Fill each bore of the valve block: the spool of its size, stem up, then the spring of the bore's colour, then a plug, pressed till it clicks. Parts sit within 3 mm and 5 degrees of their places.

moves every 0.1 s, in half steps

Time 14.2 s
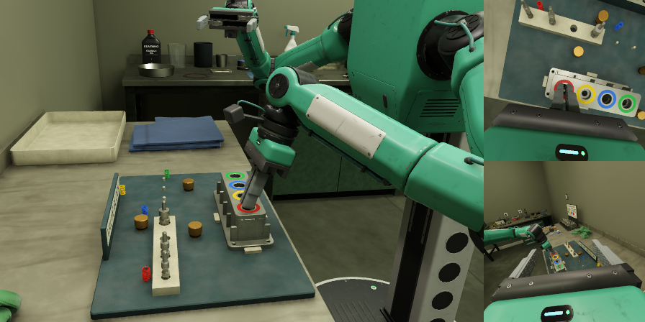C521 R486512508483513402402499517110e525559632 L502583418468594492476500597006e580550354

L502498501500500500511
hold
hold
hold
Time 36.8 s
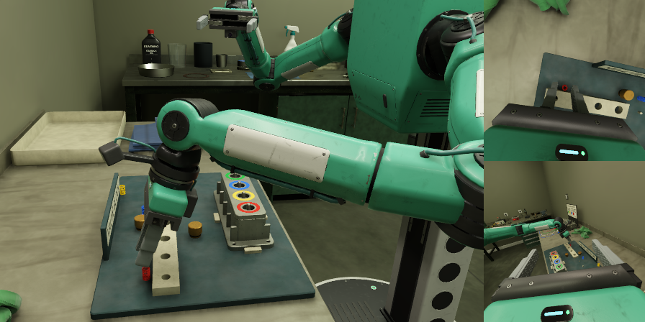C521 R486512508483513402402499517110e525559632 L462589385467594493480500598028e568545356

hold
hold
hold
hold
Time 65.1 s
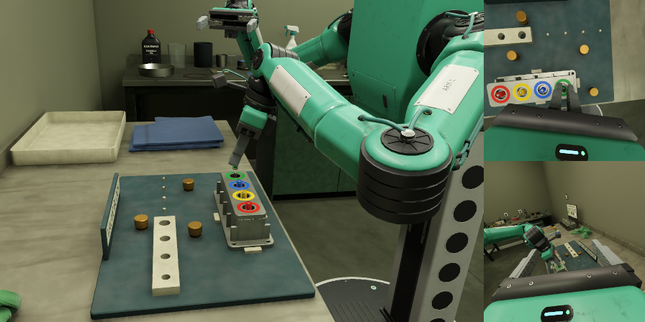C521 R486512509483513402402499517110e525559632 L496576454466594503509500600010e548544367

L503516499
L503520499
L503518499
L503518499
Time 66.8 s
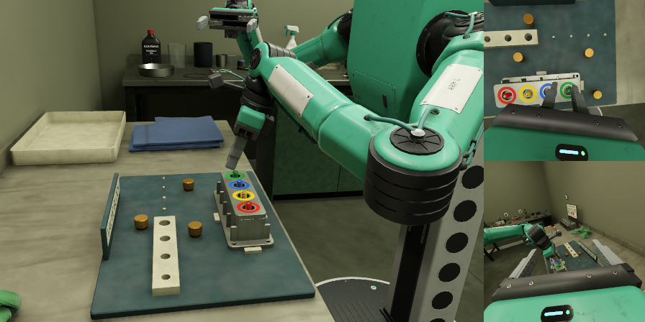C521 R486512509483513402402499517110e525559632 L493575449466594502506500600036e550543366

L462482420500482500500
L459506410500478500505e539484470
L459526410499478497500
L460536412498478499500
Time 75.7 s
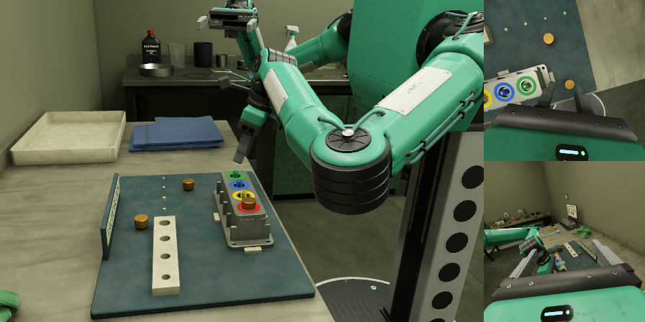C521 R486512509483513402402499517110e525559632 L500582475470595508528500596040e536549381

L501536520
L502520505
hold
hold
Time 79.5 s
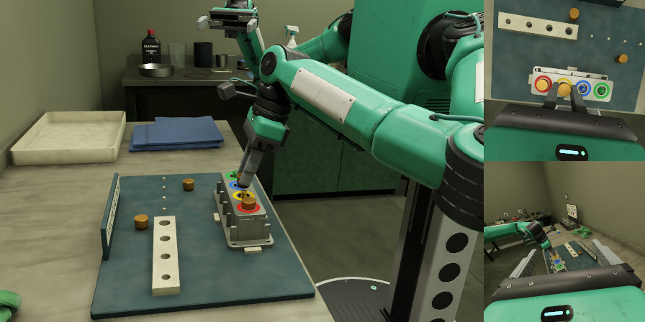C521 R486512508483513402402499517110e525559632 L500576430469595496487500599025e567539355

hold
hold
L502498501
hold
L502506501
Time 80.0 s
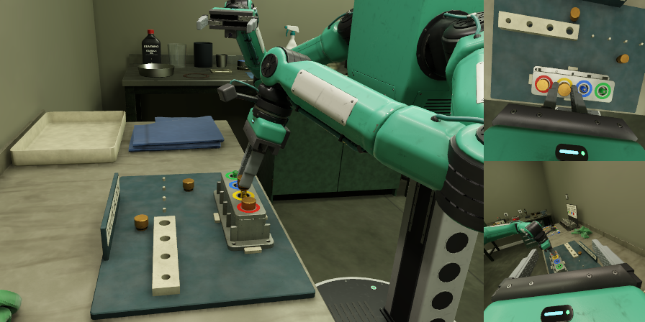C521 R486512508483513402402499517110e525559632 L501576430469595496487500599025e568539354

L503512503
L503518503
L501518503
L502516501
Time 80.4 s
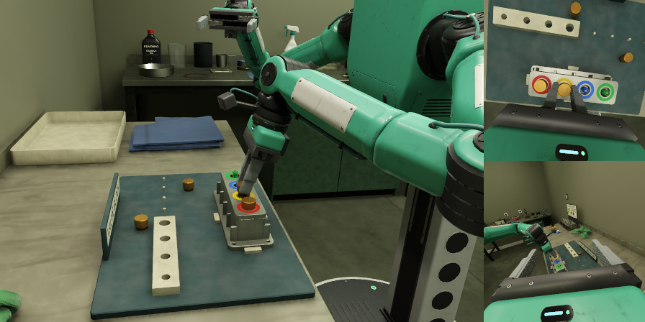C521 R486512508483513402402499517110e525559632 L501580430469595496487500599025e568540355

L502514501
L502508501
L502502501
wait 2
L502500501500500500510
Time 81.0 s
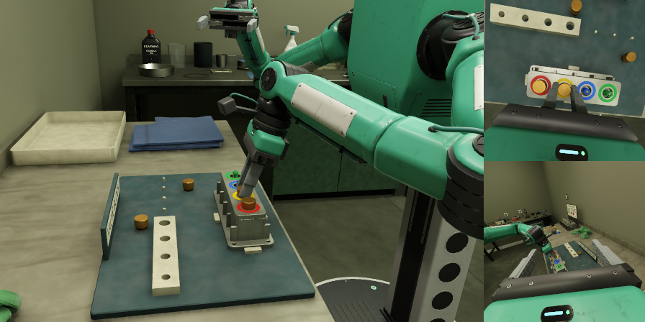C521 R486512508483513402402499517110e525559632 L501582430469595496487500599025e568541355

L502500501500500500508
hold
hold
L500492500
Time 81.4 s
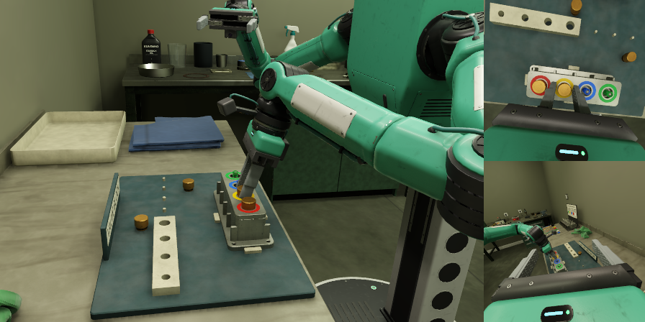C521 R486512508483513402402499517110e525559632 L501582430469595496487500599033e568541355

L500482500
L498476499
L494476500
L494484500
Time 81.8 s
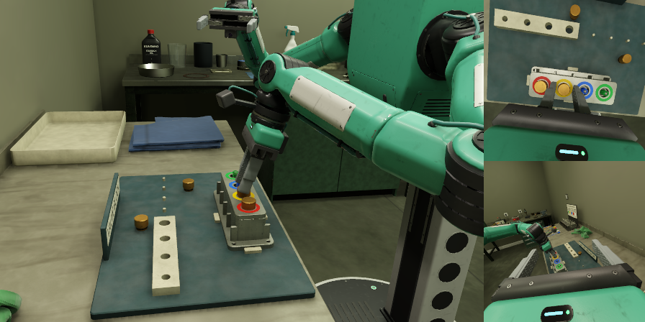C521 R486512508483513402402499517110e525559632 L500578430469595496487500599033e567540355

L498492499
hold
L502498501500500500480
L502498501
hold
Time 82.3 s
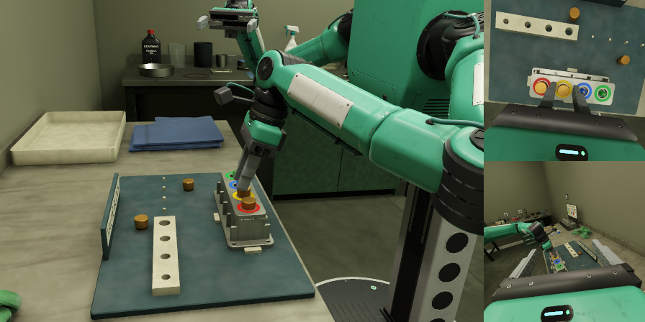C521 R486512508483513402402499517110e525559632 L499578430469595496487500599033e567540355

hold
hold
hold
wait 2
L502500501
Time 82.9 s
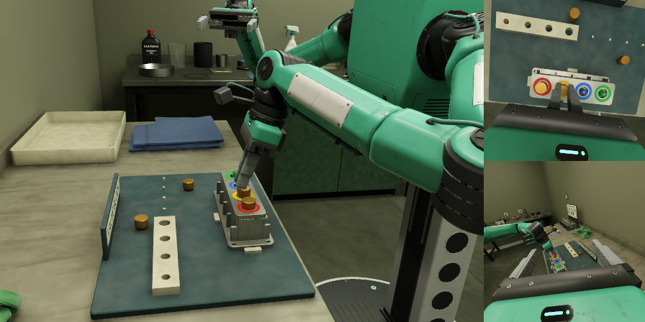C521 R486512508483513402402499517110e525559632 L499578430469595496487500599013e567540355

L502506501
L502512501
L500516500e500500500
L500522500
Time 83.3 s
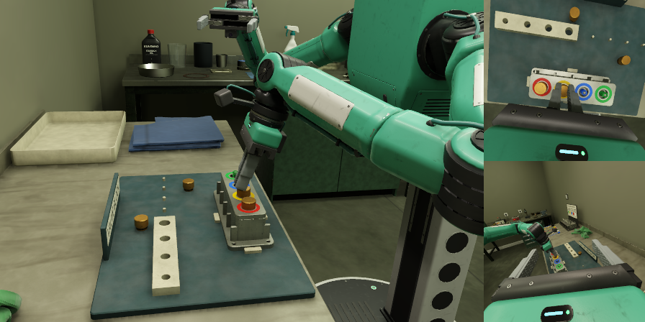C521 R487512509483513402402499517110e525559632 L499579430469595496487500599013e567540355

L498530499
L498536499
hold
L498536499
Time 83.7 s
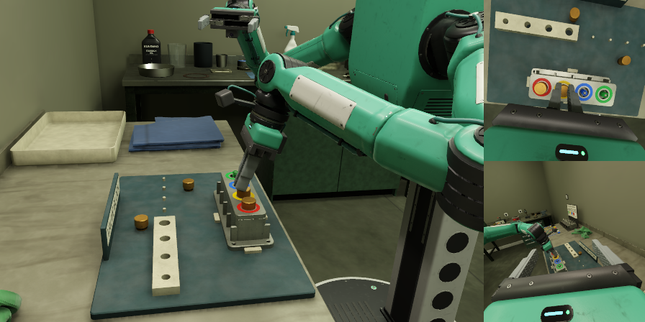C521 R487512509483513402402498517110e525559631 L499579430468595496487500599013e567540355

hold
hold
L500518500
L502498501
L501476503
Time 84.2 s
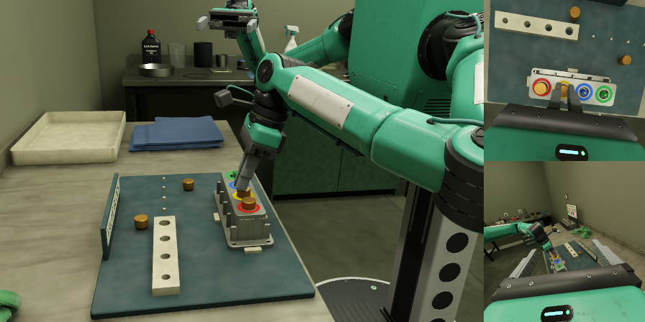C521 R486512508483513402402499517110e525560631 L499579430469595496487500599013e567540355

L496454509499502502509
L482436530499506502500
L464436551500510500508
L446460570500514500500
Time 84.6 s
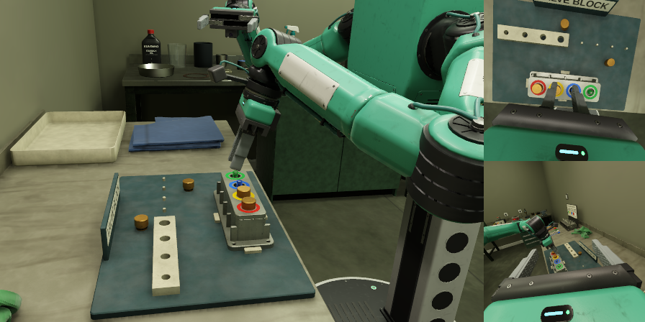C521 R487512508482513402402498517110e525559632 L495568435469595497491500600029e558537359

L438490579499518502508
L438516581499518502500e424512561
L438530579501520503504e435516559
L442544576501520503500e444522558
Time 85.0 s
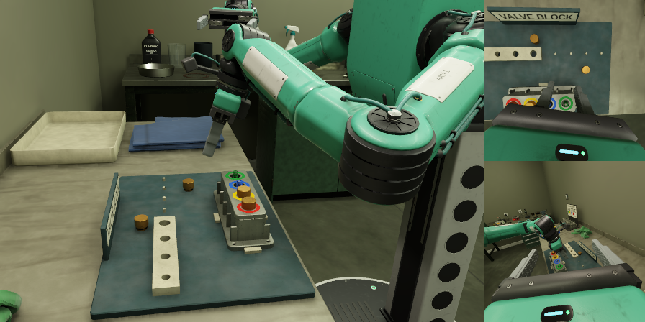C521 R486512509483513402402499517110e525559632 L481569452468595501504500600041e542539371

L445554571501518503500
L453560562501514503500
L465564549499512502500
L479556528499508502500
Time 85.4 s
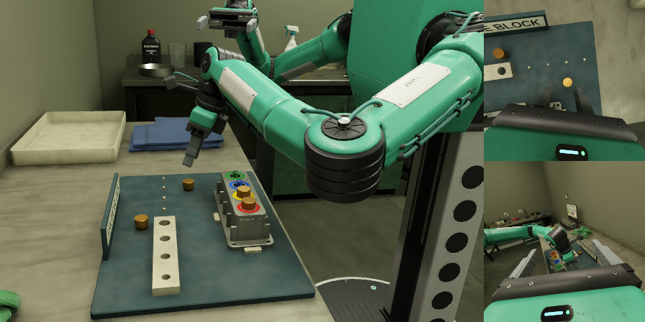C521 R486512509483513402402499517110e525559632 L471582466468595505515500599041e533545382

L491540512
L499520502
hold
hold
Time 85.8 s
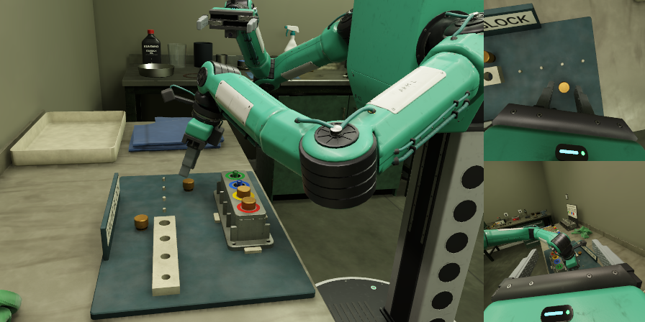C521 R486512509483513402402499517110e525559632 L470587467468595505517500599041e533548384

hold
L504518501
L504536501
L504540501
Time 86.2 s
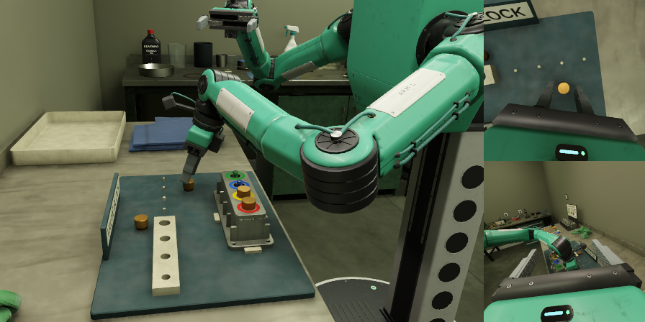C521 R486512509483513402402499517110e525559632 L470592468468595505517500599041e534550384

L503532499
L503520499
L503506499
hold
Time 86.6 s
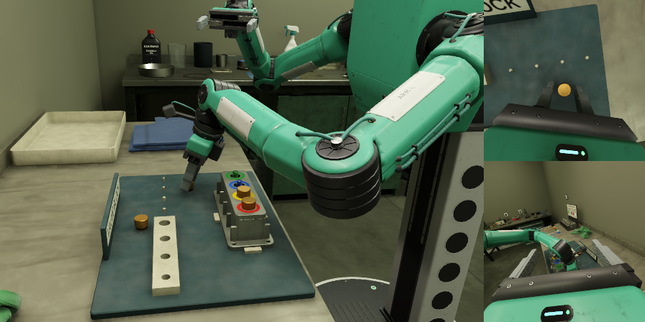C521 R486512509483513402402499517110e525559632 L470596468468595505517500599041e535552384

L503498499500500500460
L503498499500500500460
L503498499499500502465
hold
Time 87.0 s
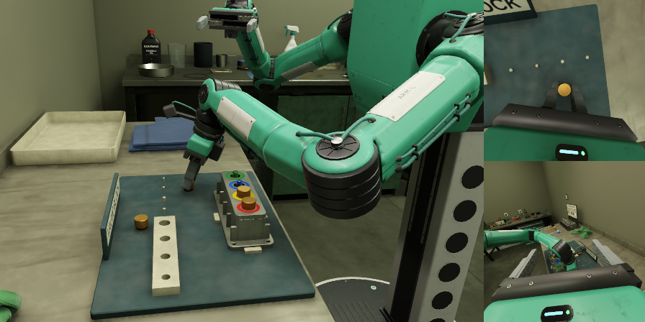C521 R486512509483513402402499517110e525559632 L470596468468594505517500599025e535552384

hold
hold
L503476499
L506454496
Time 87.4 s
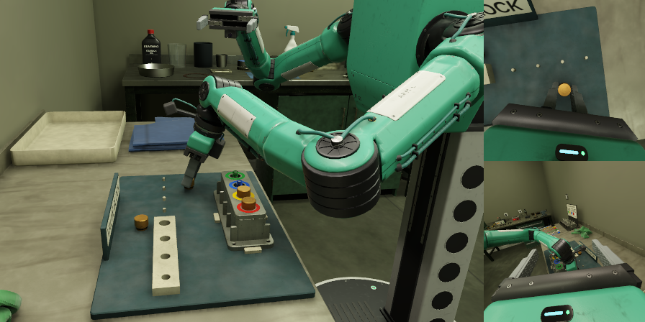C521 R486512509483513402402499517110e525559632 L470593468467594505517501599025e535551384

L522434482502496501500
L540426468501492498500
L554428452500488500500
L566444444500486500500
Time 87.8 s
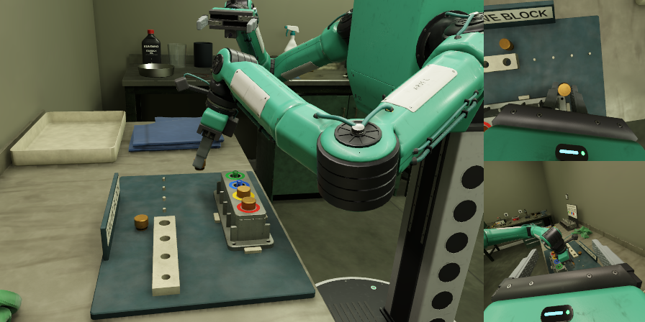C521 R486512509483513402402499517110e525559632 L479579460466594503510500599025e538545377

L573460437501486498500
L574470434501486498500
L573486436501486498500
L566498444500490500500
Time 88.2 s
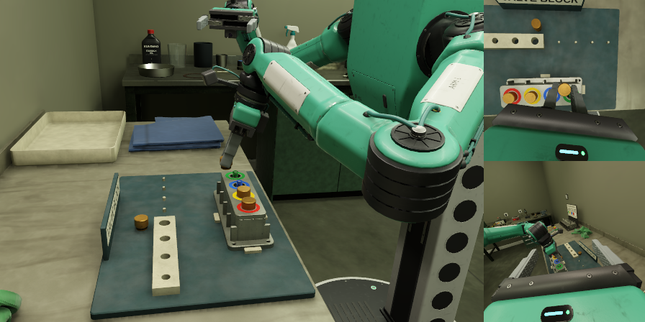C521 R486512509483513402402499517110e525559632 L493574447467594501501500600025e550542365

L550510459498494499500
L530514477
L514512490
hold
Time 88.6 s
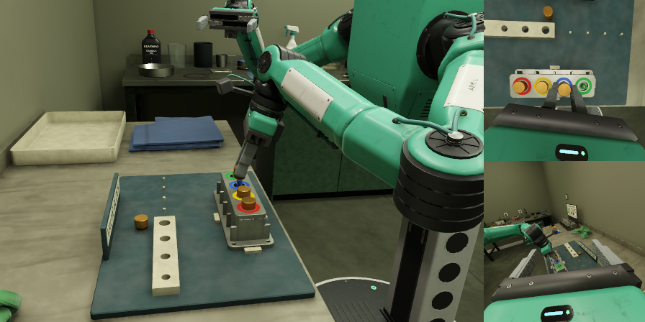C521 R486512508483513402402499517110e525559632 L499576442467594499499500600025e558542360

hold
hold
L500506500
L500514500e503500499
L500518500
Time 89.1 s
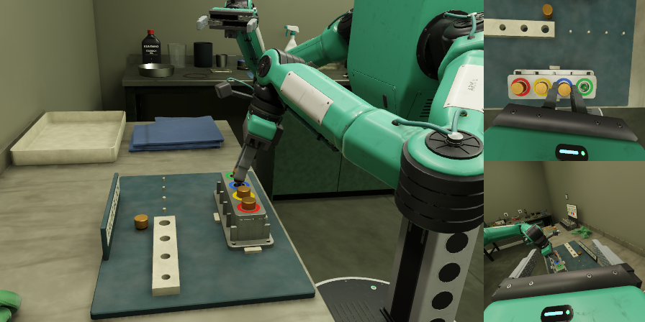C521 R486512508483513402402499517110e525559632 L498579442467594499499501600025e558542360

L502516501
L502516501
L502514501
L502510501
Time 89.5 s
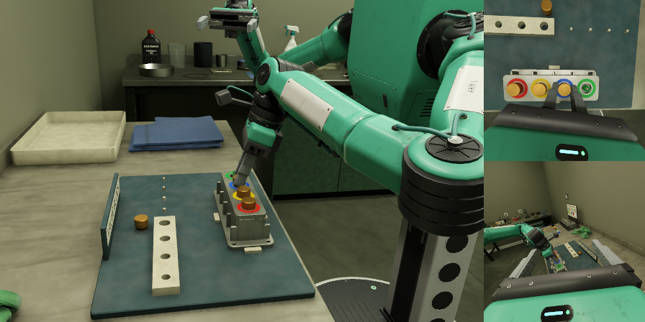C521 R486512508483513402402499517110e525559632 L498582442467594499499500600025e559543360

hold
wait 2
L502500501500500500510
L502500501500500500508
hold
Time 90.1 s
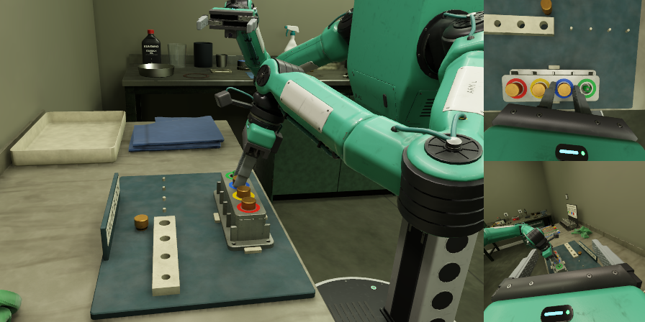C521 R486512508483513402402499517110e525559632 L498582442467594499499500600034e559544360

hold
L503496499
L500486500
L498478499
L496476500
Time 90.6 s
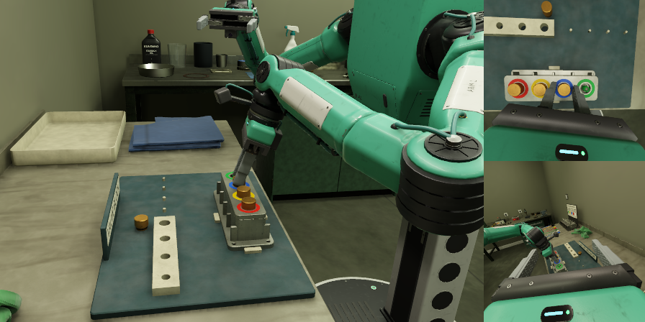C521 R486512508483513402402499517110e525559632 L498580442467594499499500600033e558543360

L494480500
L496486500
hold
L502498501
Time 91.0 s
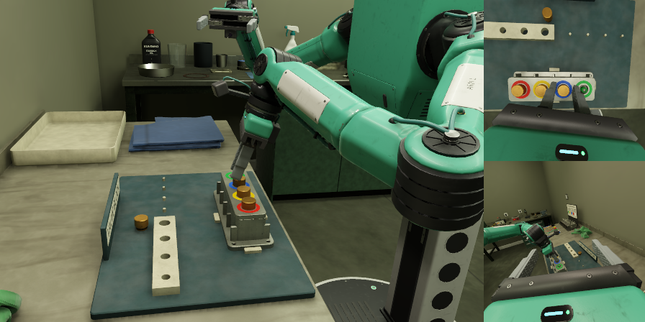C521 R486512508483513402402499517110e525559632 L497577442467594499499500600033e557542361

L502498501502500501480
hold
hold
hold
L502500501
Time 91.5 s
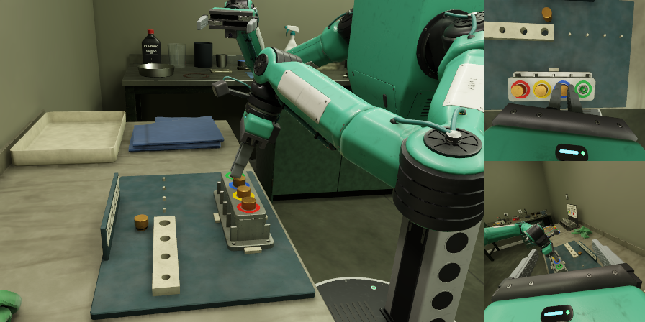C521 R486512508483513402402499517110e525559632 L497577442467594500499500600013e558542360

L502506501
L502514501
L500518500
L500522500
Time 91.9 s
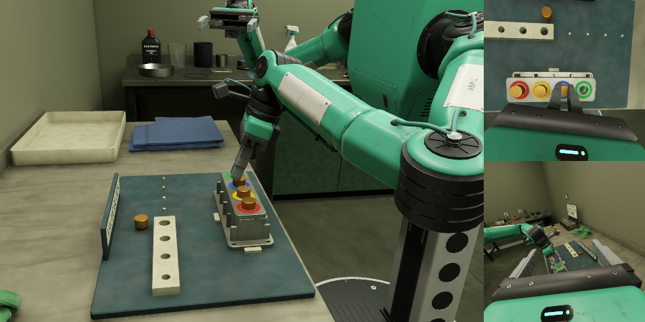C521 R487512509483513402402499517110e525559632 L497578442466594500499500600013e558542360

L498530499
L498536499
L498536499
hold
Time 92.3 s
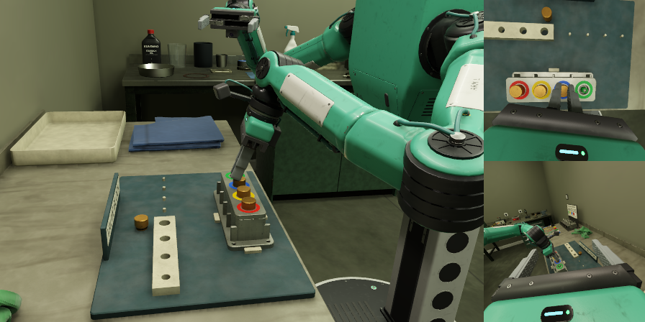C521 R487512509483513402402498517110e525559631 L497579442465594500499500600013e558543360

hold
hold
L500518500
L502498501
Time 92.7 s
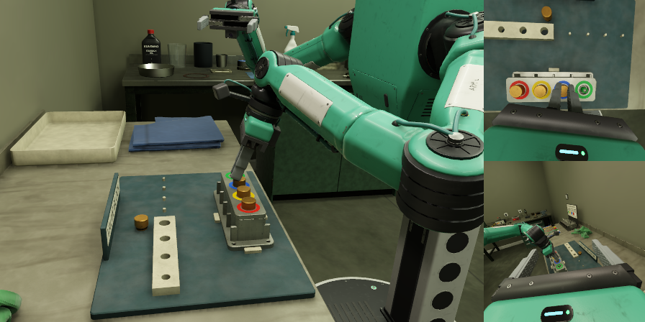C521 R487512509483513402402499517110e525559631 L497579442466594500499500600013e558543361

L500476500
L493452497500498500509
L471436487499496502500
L445438475499496502511
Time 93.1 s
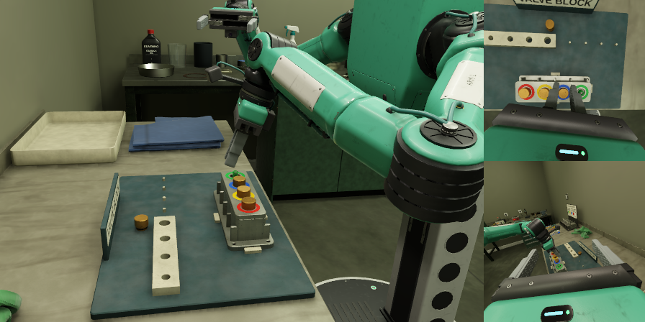C521 R487512509483513402402499517110e525559632 L492569440467594499497500600029e555540361

L420462464500494500500e478476507
L407490459500492500508e477486511
L405516458499492502500
L406528461499494504504
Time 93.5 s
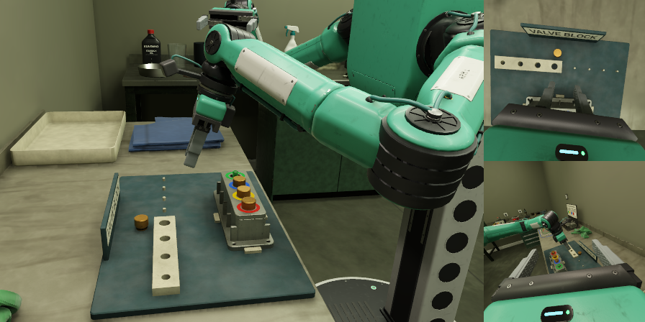C521 R486512508483513402402499517110e525559632 L473568432467594498492500600042e551536363

L412542461499494502500
L416554462499492502500
L427564466
L441566474499496504500
